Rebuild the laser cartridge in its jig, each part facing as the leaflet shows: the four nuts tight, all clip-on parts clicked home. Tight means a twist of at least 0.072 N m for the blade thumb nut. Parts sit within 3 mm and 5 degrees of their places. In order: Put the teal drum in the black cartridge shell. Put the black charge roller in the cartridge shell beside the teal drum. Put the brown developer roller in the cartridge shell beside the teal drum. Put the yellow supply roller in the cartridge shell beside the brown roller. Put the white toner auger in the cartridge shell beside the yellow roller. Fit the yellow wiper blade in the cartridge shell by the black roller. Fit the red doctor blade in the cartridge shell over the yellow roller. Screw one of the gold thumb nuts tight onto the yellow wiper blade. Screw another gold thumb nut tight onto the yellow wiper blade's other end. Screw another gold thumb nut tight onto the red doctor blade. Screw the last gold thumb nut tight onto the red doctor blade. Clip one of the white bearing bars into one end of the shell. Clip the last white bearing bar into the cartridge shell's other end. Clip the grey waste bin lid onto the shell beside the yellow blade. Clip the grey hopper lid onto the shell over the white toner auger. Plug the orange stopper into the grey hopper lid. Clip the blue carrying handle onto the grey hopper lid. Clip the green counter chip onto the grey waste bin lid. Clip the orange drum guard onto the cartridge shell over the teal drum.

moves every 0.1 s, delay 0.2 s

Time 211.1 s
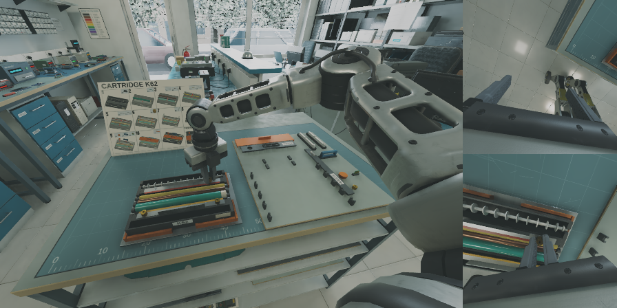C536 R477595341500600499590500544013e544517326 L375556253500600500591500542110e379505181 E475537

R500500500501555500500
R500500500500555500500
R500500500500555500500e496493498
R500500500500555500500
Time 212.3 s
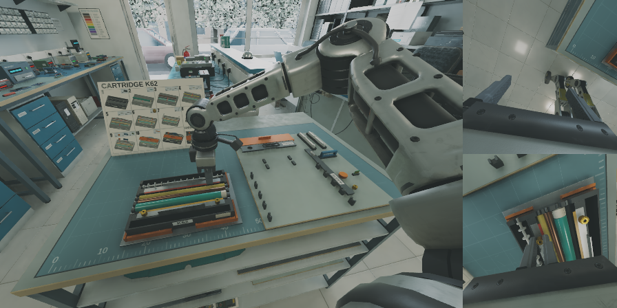C536 R477595340500600500508500400013e540510324 L375556253500600500591500542110e379505181 E475537

R500500500500500500506
R500500500500500500500
hold
R500500500500496500500
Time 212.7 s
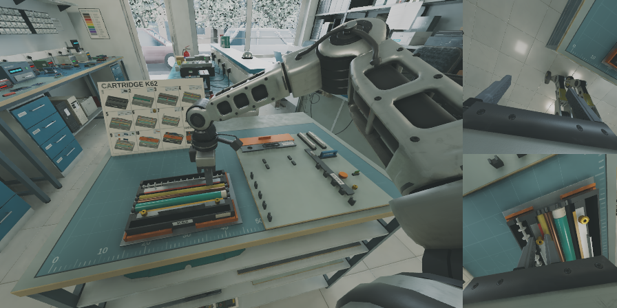C536 R477595340500600500508500400019e540510324 L375556253500600500591500542110e379505181 E475537

R500500500500477500500
R500500500500456500500e503505502
R500500501500447500500
R500500500500445500500
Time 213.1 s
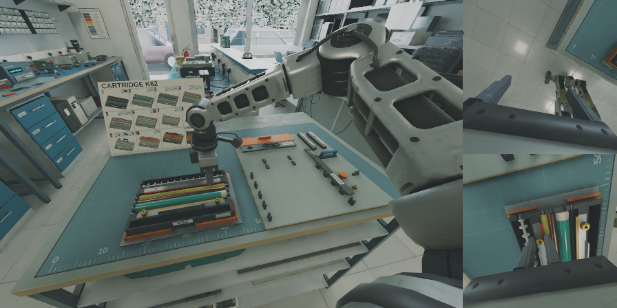C536 R477595340500600500541500409019e541511325 L374556253500600500591500542110e379505181 E475537

R500500500500445500500e503507502
R500500500500445500500
R500500500500445500500
R500500500500445500500e502507502
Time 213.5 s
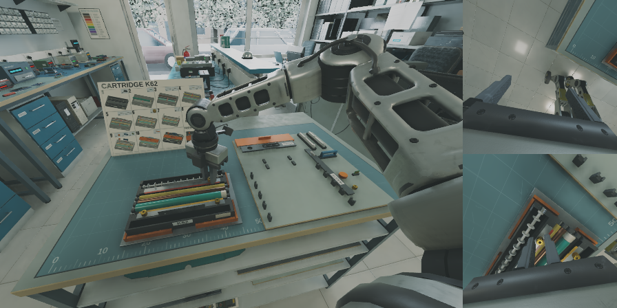C536 R477595341500600500595500469019e543515326 L375556253500600500591500542110e379505181 E475537

R500500500500445500500
R500500500500445500500e502505501
R500500500500445500500
R500500500500445500500e501504501
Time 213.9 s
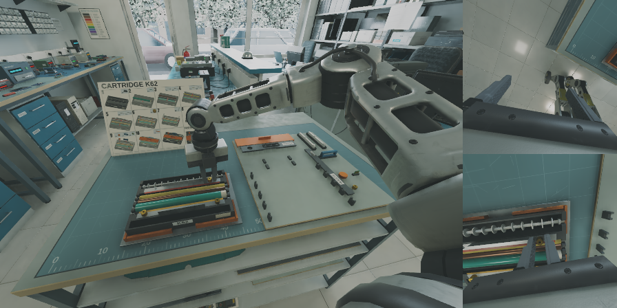C536 R477595341500600500587500549019e544518326 L375556253500600500591500542110e379505181 E475537

R500500500500445500500
R500500500500445500500
R500501500500445500500e501505501
R500500500500445500500
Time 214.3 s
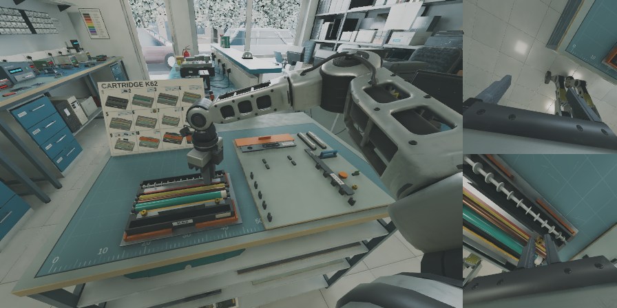C536 R477595341500600500523500597019e545520327 L374556253500600500591500542110e379505181 E475537

R500499500500445500500
R500500500500445500500e500505501
R500501500500445500500
R500500500500445500500e501501500
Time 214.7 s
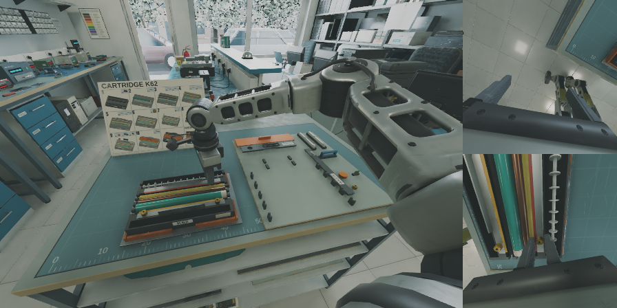C536 R477595341500600500444500583019e546522327 L375556253500600500591500542110e379505181 E475537

R500500500500445500500
R500500500500445500500
R500500500500445500500e500505501
R500500500500445500500
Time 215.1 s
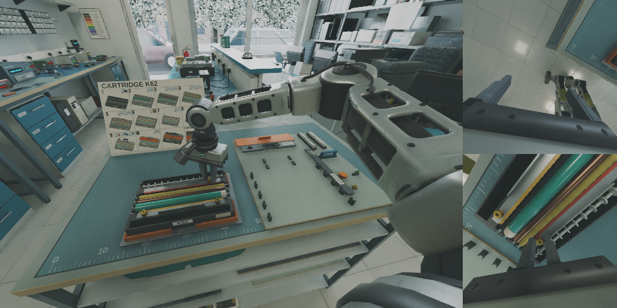C536 R477595341500600500401500515019e546524328 L375556253500600500591500542110e379505181 E475537

R500500500500445500500e501502500
R500500500500445500500
R500500500500445501500e502501500
R500500500500449500500
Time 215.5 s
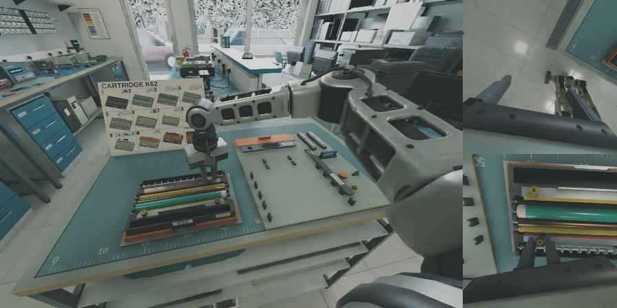C536 R477595341501600500422500437019e546525328 L375556253500600500591500542110e379505181 E475537

R500500500500468500500
R500500500500488500500
hold
R500500500
